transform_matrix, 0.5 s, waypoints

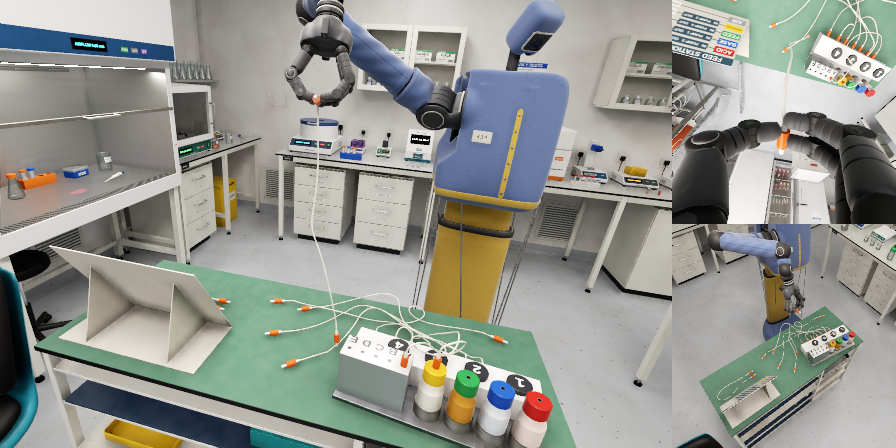R 831 -394 660, 40 8 -91, -30 95 -5, 3, tips 0 -15 160, 15 8 160, -15 14 162. Base. Camera 1560 -61 718, -86 -32 -38, -37 92 6
matrix: -0.865 -0.302 0.401 0.831 -0.296 0.952 0.079 -0.394 -0.406 -0.050 -0.913 0.660; gripper: 0.003; thumb: 0.000 -0.015 0.160; index: 0.015 0.008 0.160; middle: -0.015 0.014 0.162
base: 0.000 0.000 0.000

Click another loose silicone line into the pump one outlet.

matrix: -0.915 -0.313 0.254 0.809 -0.309 0.949 0.057 -0.368 -0.259 -0.026 -0.966 0.581; gripper: 0.000; thumb: 0.000 -0.002 0.152; index: 0.015 -0.001 0.155; middle: -0.015 0.001 0.155
